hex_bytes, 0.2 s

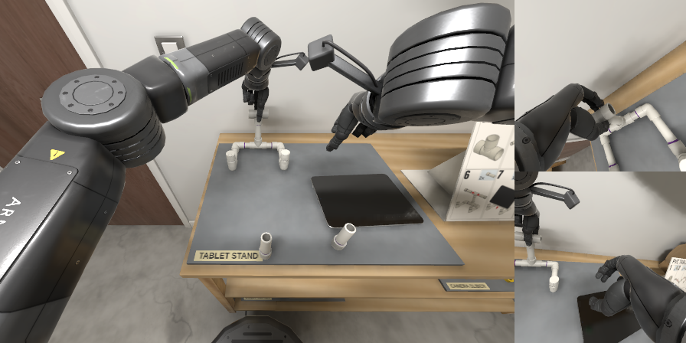R 168 208 311, -12 95 30, 53 -19 83, 39, tips 15 20 124, 23 74 125, 7 74 125, -10 40 66, -21 39 60. L 5 267 530, -6 100 -7, 2 -6 -100, 17, tips 15 -30 124, 24 -61 125, 6 -63 126, -10 -43 56, -22 -42 51. Base. Head 0 35. Camera 410, 0 71 71, 100 0 0

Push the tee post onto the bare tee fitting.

800800800800800800978800800800800800800800800800800800800800800800800800800800800800F8F800800800800800800800800800800800800800800800800800800800800
